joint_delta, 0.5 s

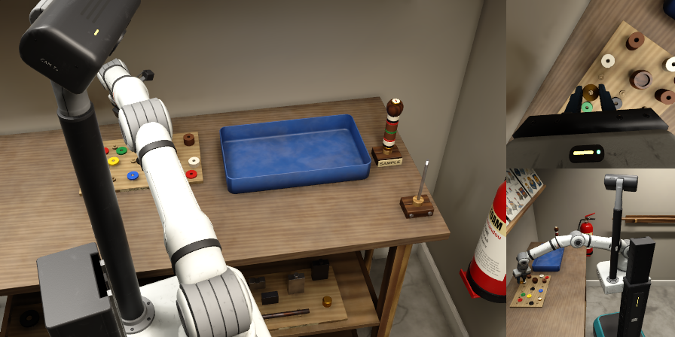R joints -92 66 45 -15 56 -108, 79 793 90, 20 24 -95, 46 -88 -12, 30. Torso joints 551. Base. Camera -71 -582 1138, 25 69 -68, 93 -36 -2

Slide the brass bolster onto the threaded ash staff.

R544361685463467560470 B500500500
